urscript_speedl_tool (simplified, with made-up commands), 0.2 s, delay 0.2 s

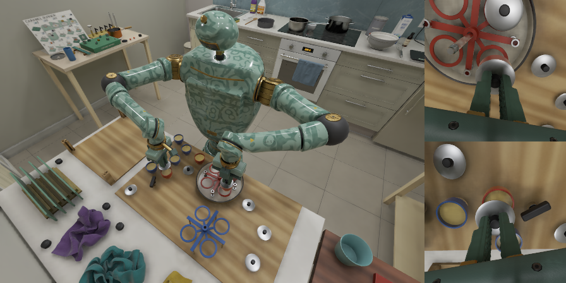R -207 670 487, 0 100 0, -38 0 -92, 12. L 60 646 388, -1 100 0, 88 1 -47, 12. Base. Camera 773, 0 74 68, 100 0 0

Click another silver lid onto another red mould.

right: speedl(in_tool([0.000, 0.000, 0.000, 0.00, 0.00, 0.00]), a=5)
right: rq_move(254)
left: speedl(in_tool([-0.004, -0.002, -0.001, 0.00, 0.00, 0.00]), a=5)
left: rq_move(255)
set_base([0.000, 0.000, 0.00])
